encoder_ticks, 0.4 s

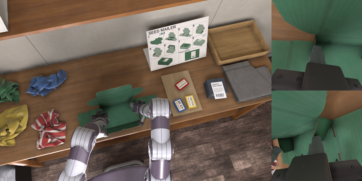R joints 14 49 16 110 -57 -42 56, 511 -171 67, 55 44 -71, -3 -84 -54, 0. L joints -26 31 41 97 28 -34 -8, 511 31 82, 69 -5 -72, -8 -100 -1, 0. Torso joints 708. Base. Camera 95 -93 1390, 36 -9 -93, -24 -97 0
2202,2603,2229,3300,1403,1574,2691,0,1748,2405,2514,3149,2367,1657,1958,0,708,0,0,2048

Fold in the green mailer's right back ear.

2181,2468,2249,3406,1550,1641,2524,33,1749,2419,2518,3139,2362,1656,1964,0,713,0,0,2048
